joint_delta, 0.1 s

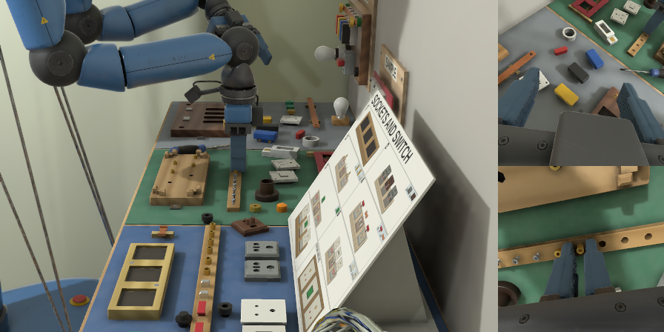R joints -17 8 89 0 -97 17, 468 -101 21, 0 -1 -100, 1 100 -1, 14. L joints 30 0 105 56 -97 -76, 485 239 152, 44 -69 -57, -85 -53 0, 94. Torso joints 623. Base. Camera 483 -1483 510, 0 94 -34, 100 0 1

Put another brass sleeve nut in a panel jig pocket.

R500500499500501500486 B500500500
